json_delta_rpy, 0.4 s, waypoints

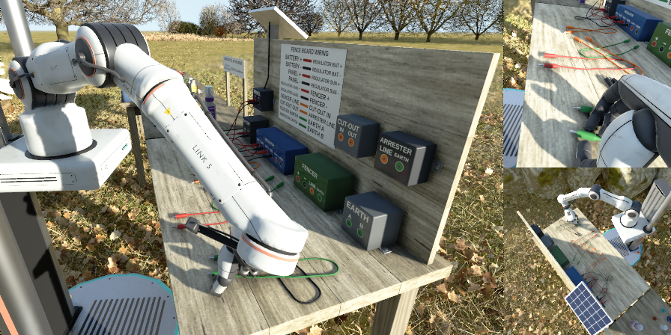R 486 -299 -2, -41 11 -91, 26 97 0, 8, tips 25 45 154, 25 88 156, 9 61 105, -14 57 94, -30 56 85. Base. Camera 520 -806 495, 6 91 -42, 100 -7 0

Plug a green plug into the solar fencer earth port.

{"arm": {"position": {"x": -1.2, "y": 0.1, "z": -1.4}, "rotation": {"roll": 0.1, "pitch": 0.1, "yaw": 0.0}, "grip": 0.00, "thumb": {"thumb_x": 0.0, "thumb_y": 6.3, "thumb_z": -2.2}, "index": {"index_x": 1.3, "index_y": -6.2, "index_z": -1.8}, "middle": {"middle_x": 0.1, "middle_y": -0.1, "middle_z": -6.9}, "ring": {"ring_x": 0.0, "ring_y": 0.0, "ring_z": -5.4}, "little": {"little_x": 0.7, "little_y": 1.0, "little_z": -5.4}}, "base": {"forward": -0.1, "left": 0.2, "turn_left": 0.0}}
